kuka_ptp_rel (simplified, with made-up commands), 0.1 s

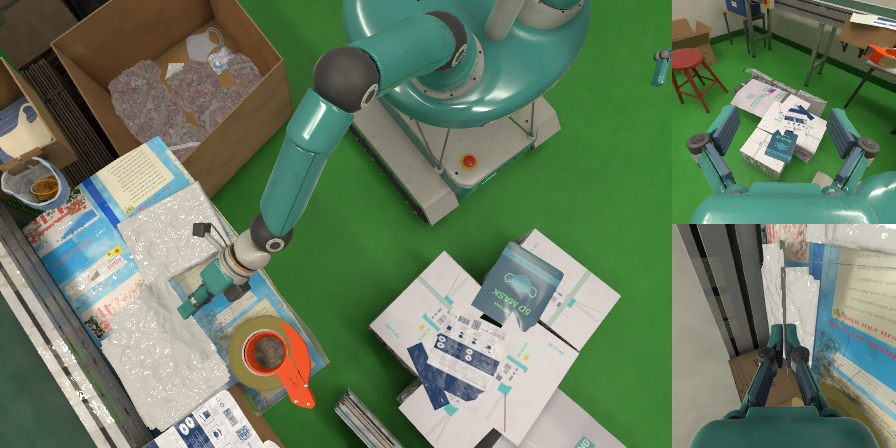R joints 74 23 95 42 -24 -127, 179 -856 723, 0 -87 -49, 0 49 -87, 2. L joints -13 -6 142 107 29 39, 416 29 897, 59 -75 -29, -78 -62 3, 96. Torso joints 281. Camera 406 -679 1809, -17 12 -98, 60 80 -1

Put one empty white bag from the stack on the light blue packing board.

R: PTP_REL {A1 2.72, A2 -0.91, A3 -0.07, A4 -5.00, A5 2.28, A6 4.06}
R: GRIP(0.0)
